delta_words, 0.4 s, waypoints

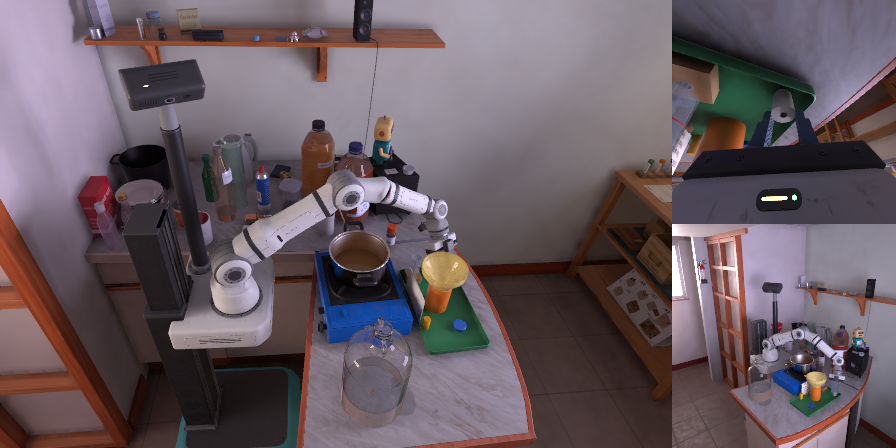R 432 1080 1083, 28 88 -38, 80 1 60, 32. Base. Camera 2037, 2 63 77, 100 -4 0

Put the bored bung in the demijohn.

R left 8 up 151 away 5 tipaway 0 close 30 B500500500
